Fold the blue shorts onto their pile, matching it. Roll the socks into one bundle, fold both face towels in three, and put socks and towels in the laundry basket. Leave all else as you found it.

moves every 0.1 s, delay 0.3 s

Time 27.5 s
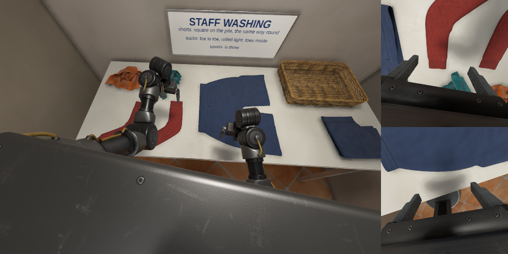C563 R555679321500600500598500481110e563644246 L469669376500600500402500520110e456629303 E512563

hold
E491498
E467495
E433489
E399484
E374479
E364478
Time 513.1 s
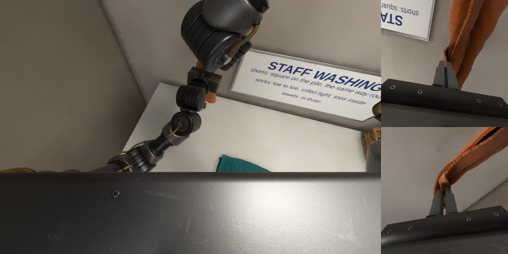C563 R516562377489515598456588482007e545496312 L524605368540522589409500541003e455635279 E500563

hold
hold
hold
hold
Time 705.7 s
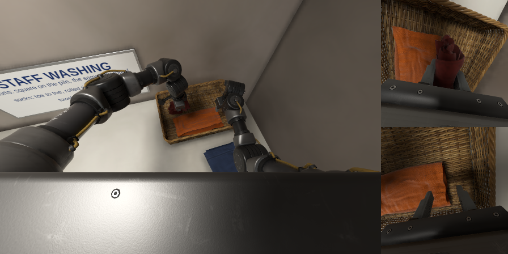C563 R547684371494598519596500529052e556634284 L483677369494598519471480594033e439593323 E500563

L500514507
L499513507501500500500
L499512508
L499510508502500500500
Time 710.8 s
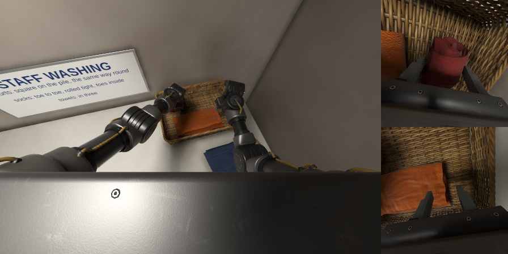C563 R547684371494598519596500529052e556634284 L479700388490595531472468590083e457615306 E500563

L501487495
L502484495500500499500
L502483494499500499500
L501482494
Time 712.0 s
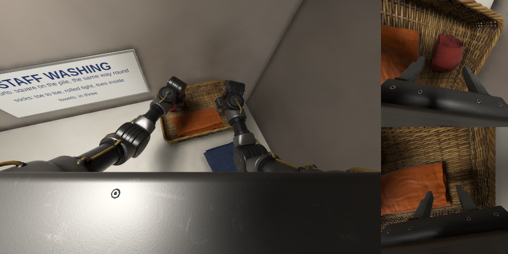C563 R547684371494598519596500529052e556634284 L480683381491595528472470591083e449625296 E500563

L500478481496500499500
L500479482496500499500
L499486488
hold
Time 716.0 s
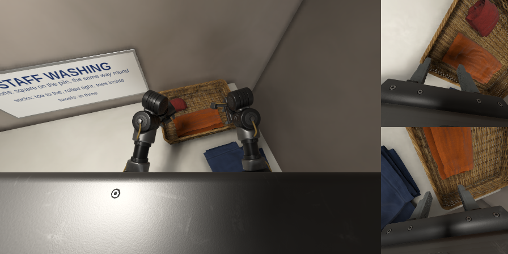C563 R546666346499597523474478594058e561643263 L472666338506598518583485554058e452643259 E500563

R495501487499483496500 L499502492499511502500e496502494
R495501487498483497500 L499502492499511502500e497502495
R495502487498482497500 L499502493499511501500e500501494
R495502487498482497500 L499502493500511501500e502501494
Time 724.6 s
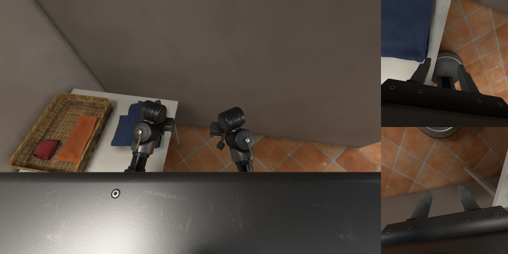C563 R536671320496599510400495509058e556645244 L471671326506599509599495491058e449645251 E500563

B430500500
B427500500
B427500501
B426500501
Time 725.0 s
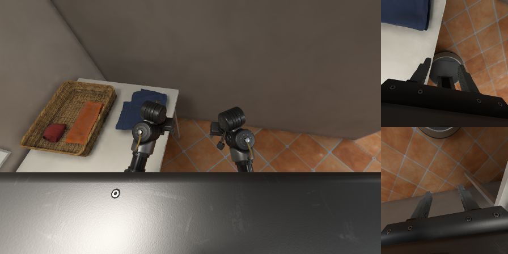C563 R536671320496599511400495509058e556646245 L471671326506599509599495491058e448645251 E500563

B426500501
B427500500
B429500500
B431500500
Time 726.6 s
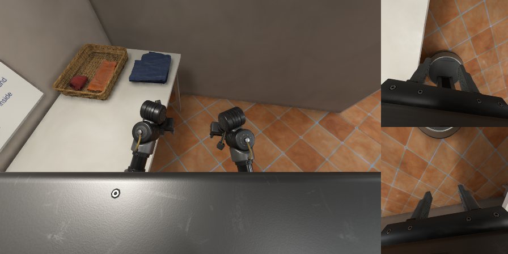C563 R536671321496599511400495508058e556646246 L471671327506599510599495491058e448645253 E500563

B499500519
B498500527
R499499499 B497500534
B496500541
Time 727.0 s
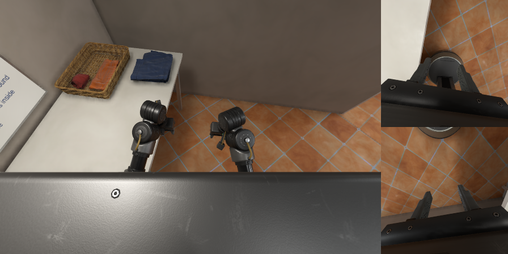C563 R536671320496599511400495508058e555646245 L471671326506599509599495491058e448645251 E500563

L499500500 B495500549
B495500556
R499500500 B495500562
B494500567
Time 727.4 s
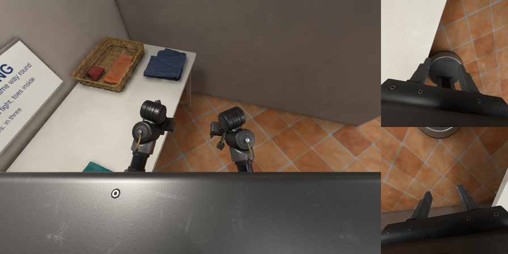C563 R536671321496599511400495509058e556646245 L471671326506599509599495491058e448645252 E500563

B493500572
B493500577
B493500581
L499500500500499500500 B492500583
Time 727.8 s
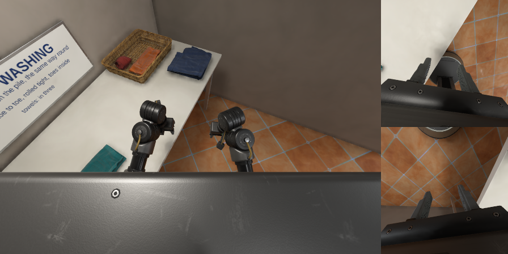C563 R536671321496599511400495509058e556646245 L471671326506599509599495491058e448645251 E500563

B492499586
B492499588
R499499499 B492499588
B492499587
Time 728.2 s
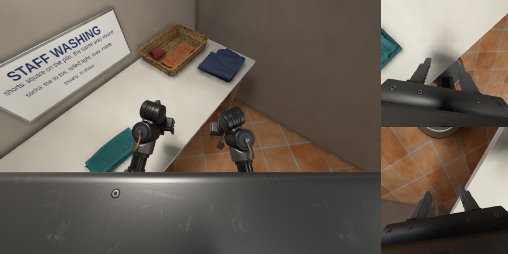C563 R536671321496599511400495509058e556646245 L471671326506599509599495491058e448645251 E500563

B492499587
B493499586
R500500500 B493499582
B493499579
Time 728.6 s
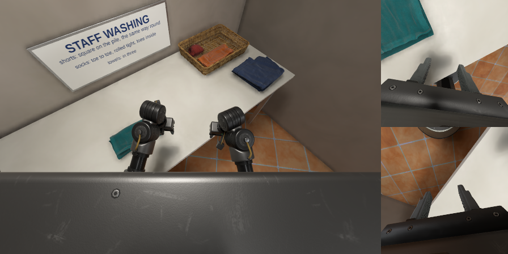C563 R535671321496599511400495509058e556646245 L471671326506599509599495491058e448645252 E500563

B493499576
B494500571
B494500566
R501500500 L501500500 B494500561
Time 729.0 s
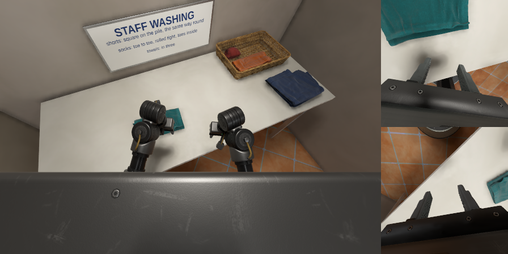C563 R535671321496599511400495509058e556646245 L471671326506599509599495491058e448645252 E500563

B495500555
B496500548
B496500541
R501500500 B497500534
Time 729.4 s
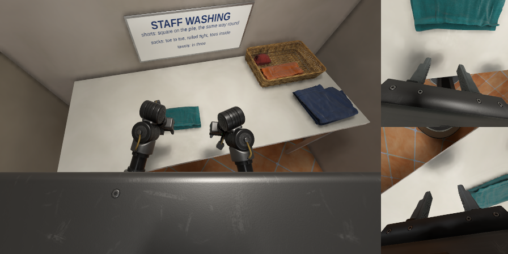C563 R536671321496599511400495508058e556646246 L471671326506599509599495491058e448645252 E500563

L501500500 B498500526
B498500518
R501500500 L502500501500501500500 B499500510
B503500504
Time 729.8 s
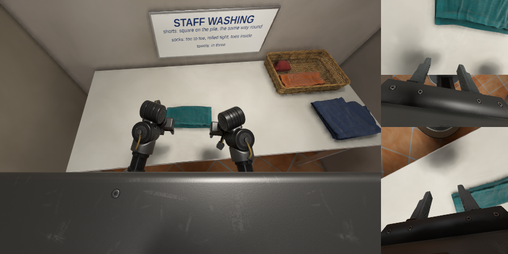C563 R536671321496599511400495508058e556646246 L471671327506599509599495491058e448645252 E500563

B513500499
B527500499
B543500499
B554500499
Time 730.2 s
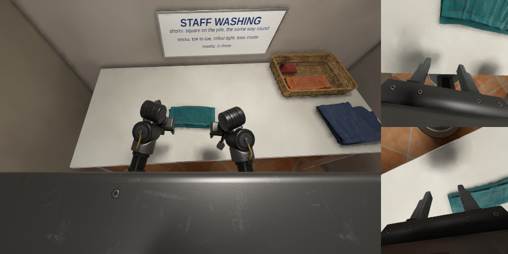C563 R536671321496599511400495508058e556646247 L471671327506599510599495490058e449645253 E500563

B559500499
R500501503499500500500 B559500499
L500499498 B555500499
B548500499
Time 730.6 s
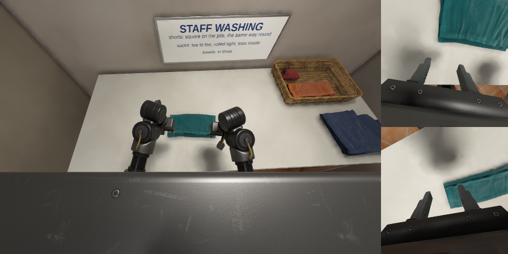C563 R536671320496599511400495509058e556646245 L472671326506599509599495491058e449645251 E500563

B535500500
R500500498 B520500500
hold
hold
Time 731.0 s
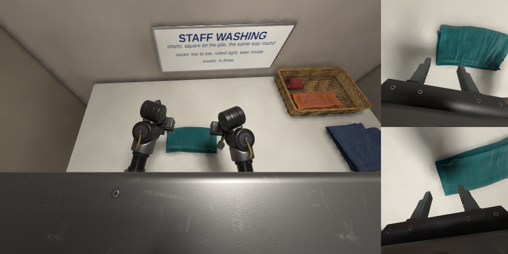C563 R536671320496599510400495509058e555645244 L471671326506599509599495491058e449645251 E500563

hold
hold
hold
hold
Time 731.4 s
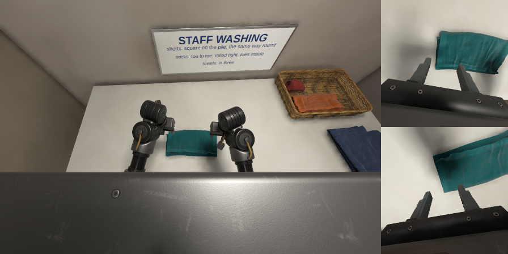C563 R536671321496599511400495509058e555646247 L471671327506599510599495491058e449645253 E500563

hold
hold
L500499498
hold
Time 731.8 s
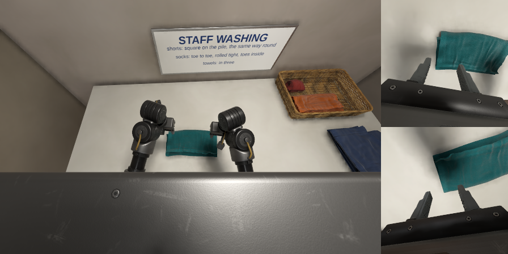C563 R536671320496599510400495509058e556645245 L471671326506599509599495491058e449645251 E500563

hold
R499508502499499500500 L501508501499499500500
R498515503499499499500 L503515500499499501500
R497520503498499499500 L504520499498498501500
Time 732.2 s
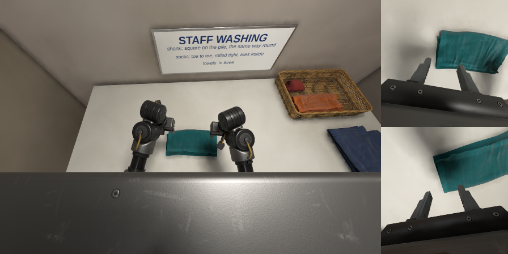C563 R536671321496599510400495509058e556646245 L471671327506599509599495491058e449645252 E500563

R497519504498499499500 L504520500498498501500
R496520504498498500500 L503520500498498501500
R497520504498498499500 L503520501498499501497
R497520504498498499500 L503520500498499501500
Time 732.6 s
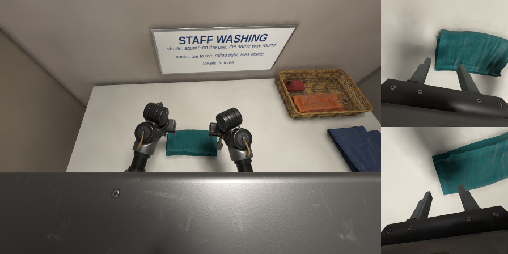C563 R535678322497600508400497507058e557646247 L473677327505600507600496493058e448645252 E500563

R497519504 L504519500499498501500
R497519504499498500500 L504519500499498501500
R497519504498498499497 L503519500499498501500
R497519504498498499500 L503520500498498501500
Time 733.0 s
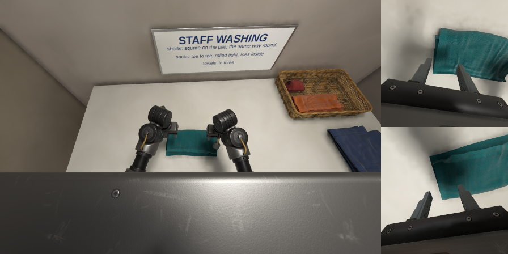C563 R534685324498600505400498505058e558646248 L474685327503600505600497495055e446645252 E500563

R497520504498499499500 L503520500
R496520504498499500500 L504520500498499501500
R497519504498498500500 L504519500498499501500
R497519503 L504519500498498501500
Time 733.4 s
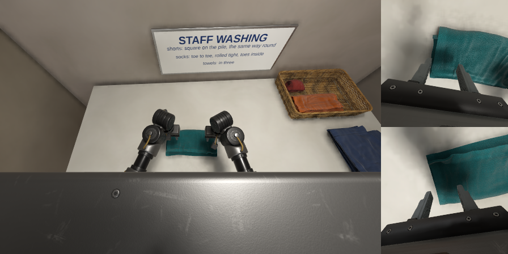C563 R532693325499600503400499503055e559645251 L475693327502600503600498498055e446645253 E500563

R497518503499498499500 L503518500499498501500
R498512502 L502513500
R499505502
L500500500500500500500
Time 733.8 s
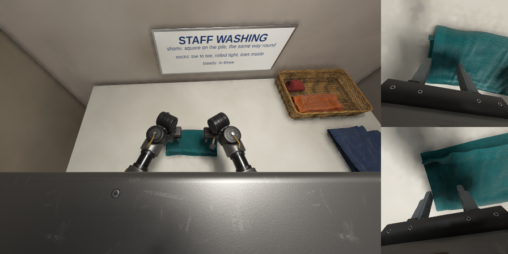C563 R531701326500600500400500500055e560645254 L477701327500600500600500500055e445644255 E500563

hold
hold
R500504499 L501503500
R500507499 L502507500
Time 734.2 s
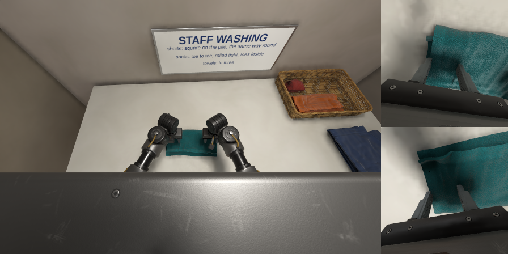C563 R531702327500600500400500500055e560645255 L477702327500600500600500500055e445644256 E500563

R501509499 L502509500
R501508499499501501500 L502508499
R500506499 L501506499
L500503499500500500497
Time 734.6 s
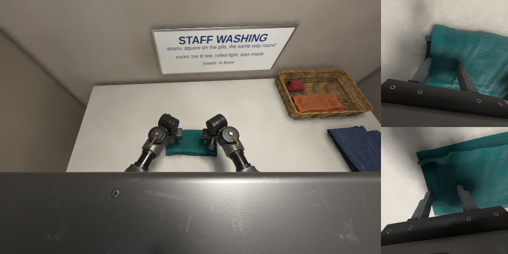C563 R531704327500600500400500500055e561645255 L477704327500600500600500500055e445644256 E500563

L500501500
hold
hold
hold
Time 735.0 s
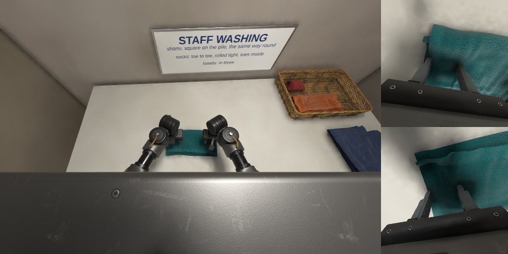C563 R531705327499600499400499501055e560645256 L478705327500600500600500500053e445644256 E500563

hold
L500501500
R500502500 L500502500500500500503
R500503500 L500503500
hold
L500502500500500500497
R500502500 L500503500
R500503500
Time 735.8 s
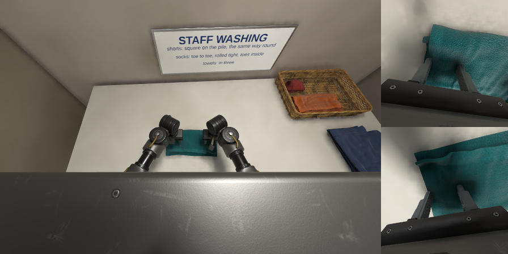C563 R531706327499600499400499501055e560645256 L478706327500600500600500500055e445644257 E500563

hold
L499503500
hold
R500503500
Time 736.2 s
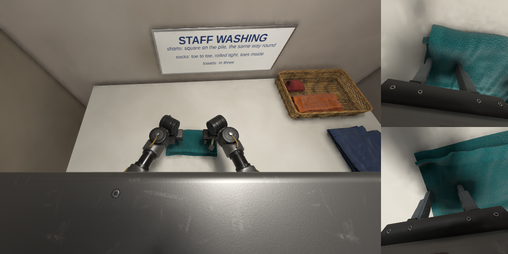C563 R531706327499600499400499501055e560645256 L478706327500600500600500500053e445644257 E500563

L499503500499500500503
R500503500500500500494 L500504500499500500497
R499503500 L501503500
R498503500500500500493 L501503500
R498503500500500500496 L502504500500500500493
R498503500500500500493 L502504500500500500493
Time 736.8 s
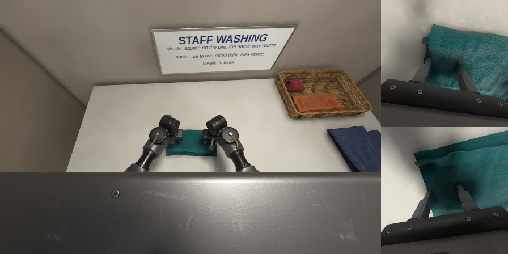C563 R531706327499600500400499501049e560645256 L478706327500600500600500500053e446644257 E500563

R498503499 L502503500500500500494
R498503499499500499495 L501503500500500501493
R498503500 L501504500
R498504500500500500495 L501504499500500500496
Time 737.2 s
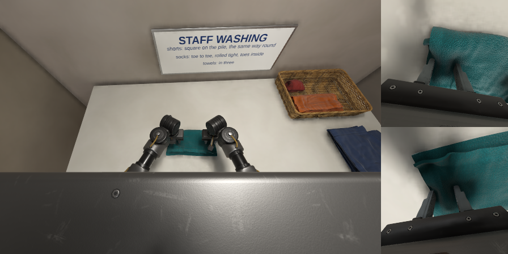C563 R530706327499600500400499501041e560645256 L479706327501600500600499500041e446644257 E500563

R498503500500500500500 L502504499
R498503500500500500496 L502504499499499500495
R498503500 L502504500
R498504500499500500495 L502504500499500501495
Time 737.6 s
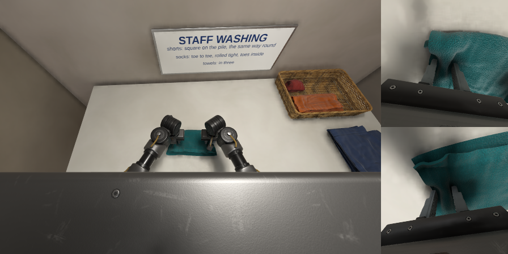C563 R529706327499600500400499501032e560645257 L480706327501600501600499500033e446644257 E500563

R497503500
R498503500500500500494 L502504500500500500495
R497504500
R498504500500500500496 L502503500500500500494
